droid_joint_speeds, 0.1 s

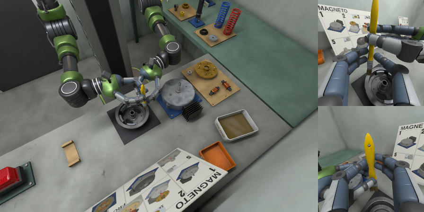R joints 11 3 90 91 -91 7, 599 -96 206, 76 65 -4, 65 -76 -7, 13, tips 0 -16 144, 12 14 146, -12 14 146. L joints -14 5 85 83 -70 8, 592 -86 163, 71 -69 -14, -70 -72 0, 12, tips 0 15 146, 12 -14 146, -12 -15 146. Torso joints 666. Base. Camera 884 -219 665, -40 28 -87, 54 84 1

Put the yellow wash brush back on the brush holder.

[0.00, 0.00, 0.00, 0.00, 0.00, 0.00, 1.00, 0.000, -0.012, 0.009, 0.000, 0.000, 0.000, 0.000, 0.011, 0.003, 0.08, -0.16, 0.22, -0.02, -0.09, 0.06, 0.72, 0.000, 0.068, 0.000, 0.000, -0.059, 0.000, 0.000, -0.059, 0.000, 0.000, 0.000, 0.000, 0.00]
